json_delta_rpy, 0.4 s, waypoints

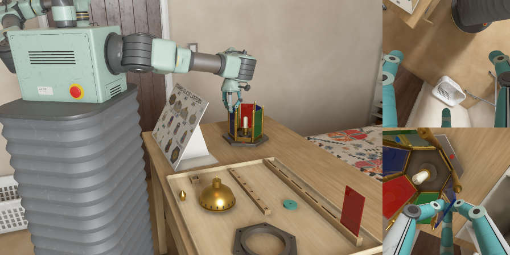R 546 -432 938, 3 -3 -100, -48 88 -4, 1, tips 0 -10 146, 6 5 146, -6 5 146. L 410 190 1204, 0 0 -100, -98 -22 0, 142, tips 0 82 147, 71 -41 147, -71 -41 147. Base. Camera -814 -596 1371, 90 24 -35, 24 -97 -4

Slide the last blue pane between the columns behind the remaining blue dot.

{"right": {"position": {"x": -1.6, "y": 0.5, "z": -14.8}, "rotation": {"roll": -0.1, "pitch": 0.2, "yaw": 0.4}, "grip": 0.00, "thumb": {"thumb_x": 1.0, "thumb_y": 13.2, "thumb_z": -7.1}, "index": {"index_x": -8.0, "index_y": -7.0, "index_z": -5.0}, "middle": {"middle_x": 10.9, "middle_y": -8.1, "middle_z": -7.6}}, "left": {"position": {"x": -0.1, "y": 0.8, "z": -0.2}, "rotation": {"roll": 0.3, "pitch": 0.0, "yaw": 0.1}}, "base": {"forward": 0.1, "left": 0.1, "turn_left": 0.0}}
